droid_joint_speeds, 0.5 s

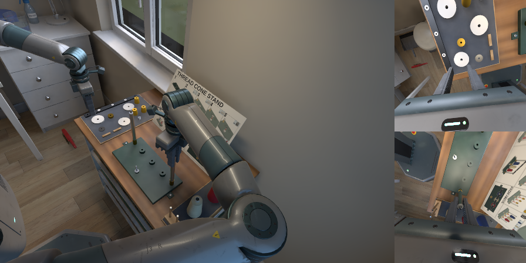R joints 91 28 -86 109 -88 93 157, 552 -79 178, 0 0 -100, 97 24 0, 16. L joints 101 76 -115 123 -96 77 -138, 453 436 81, 0 0 -100, -8 -100 0, 43. Torso joints 655. Base. Camera 269 -418 798, 52 46 -72, 75 -64 13

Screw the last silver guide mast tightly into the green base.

[-0.03, -0.01, 0.03, 0.00, -0.02, 0.03, -2.10, 0.80, 0.00, 0.00, 0.00, 0.00, 0.00, 0.00, 0.00, 0.67, 0.000, 0.000, 0.000, 0.000]
